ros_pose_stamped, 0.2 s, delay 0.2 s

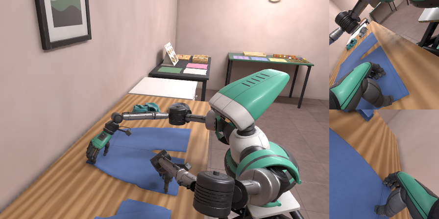R 755 -200 824, 20 -12 -97, 55 84 1, 62, tips 15 8 124, 21 86 125, 4 86 125, -12 86 122, -28 88 109. L 412 -7 819, 0 0 -100, 24 97 0, 62, tips 15 -9 124, 21 -85 125, 4 -86 125, -12 -86 122, -28 -88 109. Base. Camera 475 855 1540, -4 -92 -39, -100 3 3
right_pose: {position: {x: 0.7547, y: -0.1999, z: 0.8236}, orientation: {x: 0.285, y: 0.951, z: -0.030, w: 0.117}}
right_gripper: {position: 0.0623}
right_thumb: {thumb_x: 0.0151, thumb_y: 0.0083, thumb_z: 0.1245}
right_index: {index_x: 0.0210, index_y: 0.0856, index_z: 0.1254}
right_middle: {middle_x: 0.0041, middle_y: 0.0856, middle_z: 0.1253}
right_ring: {ring_x: -0.0124, ring_y: 0.0859, ring_z: 0.1217}
right_little: {little_x: -0.0278, little_y: 0.0881, little_z: 0.1090}
left_pose: {position: {x: 0.4121, y: -0.0066, z: 0.8189}, orientation: {x: 0.120, y: 0.993, z: 0.002, w: 0.001}}
left_gripper: {position: 0.0616}
left_thumb: {thumb_x: 0.0151, thumb_y: -0.0088, thumb_z: 0.1245}
left_index: {index_x: 0.0210, index_y: -0.0852, index_z: 0.1253}
left_middle: {middle_x: 0.0041, middle_y: -0.0855, middle_z: 0.1253}
left_ring: {ring_x: -0.0124, ring_y: -0.0856, ring_z: 0.1216}
left_little: {little_x: -0.0278, little_y: -0.0876, little_z: 0.1090}
base: {forward: 0.0000, left: 0.0000, turn_left: 0.000}

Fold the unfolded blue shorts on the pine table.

right_pose: {position: {x: 0.7560, y: -0.2007, z: 0.8176}, orientation: {x: 0.285, y: 0.951, z: -0.030, w: 0.117}}
right_gripper: {position: 0.0627}
right_thumb: {thumb_x: 0.0152, thumb_y: 0.0078, thumb_z: 0.1245}
right_index: {index_x: 0.0209, index_y: 0.0854, index_z: 0.1250}
right_middle: {middle_x: 0.0041, middle_y: 0.0857, middle_z: 0.1254}
right_ring: {ring_x: -0.0124, ring_y: 0.0855, ring_z: 0.1217}
right_little: {little_x: -0.0274, little_y: 0.0886, little_z: 0.1092}
left_pose: {position: {x: 0.4126, y: -0.0068, z: 0.8130}, orientation: {x: 0.120, y: 0.993, z: 0.002, w: 0.001}}
left_thumb: {thumb_x: 0.0153, thumb_y: -0.0087, thumb_z: 0.1245}
left_index: {index_x: 0.0210, index_y: -0.0849, index_z: 0.1252}
left_middle: {middle_x: 0.0041, middle_y: -0.0864, middle_z: 0.1253}
left_ring: {ring_x: -0.0124, ring_y: -0.0855, ring_z: 0.1216}
left_little: {little_x: -0.0279, little_y: -0.0884, little_z: 0.1092}
base: {forward: -0.0002, left: 0.0000, turn_left: 0.000}
